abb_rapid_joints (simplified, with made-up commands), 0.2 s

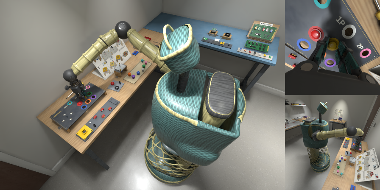R joints 116 15 57 89 118 68 -138, 785 53 78, 0 0 -100, 32 -95 0, 31. Torso joints 521. Base. Camera 28 513 980, 27 -55 -79, -93 -37 -5
MoveAbsJ [116.2,14.8,57.4,88.7,118.1,67.9,-138.0], v10, fine, tool0;
g_MoveTo 30.9;
Set_torso [520.6];
Set_base [0.0,0.0,0.0];

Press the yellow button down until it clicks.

MoveAbsJ [119.7,18.6,55.9,93.6,119.4,67.1,-133.7], v300, fine, tool0;
g_MoveTo 44.1;
